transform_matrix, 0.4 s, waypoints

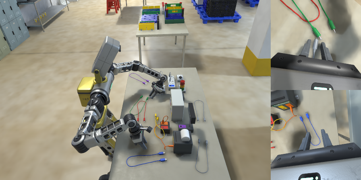R 373 -441 238, 33 0 -94, 1 -100 0, 34. L 396 281 16, -55 -28 -79, -45 90 0, 32. Base. Camera 442 -1187 1208, -10 79 -60, 99 8 -7
right matrix: 0.943 0.005 0.333 0.373 0.006 -1.000 -0.003 -0.441 0.333 0.005 -0.943 0.238; gripper: 0.034
left matrix: -0.706 -0.445 -0.551 0.396 -0.349 0.896 -0.276 0.281 0.616 -0.003 -0.788 0.016; gripper: 0.032
base: 0.000 0.000 0.000

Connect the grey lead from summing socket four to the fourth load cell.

left matrix: -0.707 -0.445 -0.550 0.396 -0.349 0.895 -0.277 0.281 0.615 -0.004 -0.788 0.016; gripper: 0.000
